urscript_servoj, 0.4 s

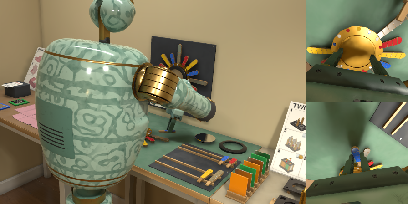R joints 69 8 -69 67 107 -109 -45, 511 -7 47, -18 19 -96, -74 -68 0, 19. L joints 98 30 -120 105 101 -73 54, 442 142 28, 0 1 -100, -68 -73 -1, 82. Torso joints 302. Base. Camera -727 -812 667, 76 56 -31, 60 -80 5
servoj([1.2093, 0.1447, -1.1978, 1.1638, 1.8693, -1.9036, -0.7866]) # right
rq_move(211) # right
servoj([1.7118, 0.5295, -2.0895, 1.8280, 1.7611, -1.2663, 0.9431]) # left
rq_move(65) # left
set_torso([0.302])
set_base([0.000, 0.000, 0.0000])

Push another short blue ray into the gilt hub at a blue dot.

servoj([1.1935, 0.0469, -1.2036, 1.0550, 1.7578, -1.7892, -0.7047]) # right
rq_move(255) # right
servoj([1.7102, 0.5300, -2.0893, 1.8279, 1.7598, -1.2657, 0.9374]) # left
rq_move(52) # left
set_base([0.000, 0.000, 0.0001])
